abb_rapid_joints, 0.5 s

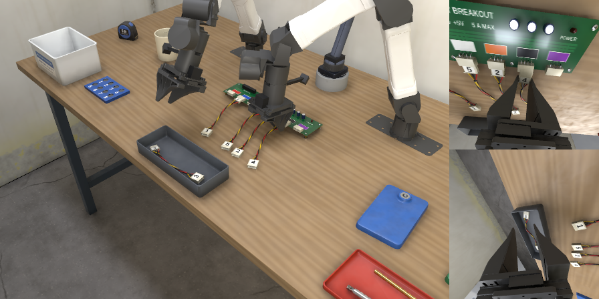R joints 29 33 68 50 103 -61, 541 -117 123, 52 3 -86, -86 6 -52, 36. L joints 41 18 106 50 95 39, 304 71 22, 14 -1 -99, 3 100 -1, 21. Camera 1008 736 723, -47 -61 -63, -78 63 -3
T_ROB_R: MoveAbsJ [29.2,33.3,68.1,49.9,103.0,-61.1], vmax, fine, tool0;
T_ROB_R: g_MoveTo 36.5;
T_ROB_L: MoveAbsJ [40.9,18.1,105.5,49.7,94.8,39.0], vmax, fine, tool0;
T_ROB_L: g_MoveTo 21.3;

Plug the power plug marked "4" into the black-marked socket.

T_ROB_R: g_MoveTo 36.3;
T_ROB_L: MoveAbsJ [41.3,18.6,104.9,50.4,95.2,40.9], vmax, fine, tool0;
T_ROB_L: g_MoveTo 11.3;
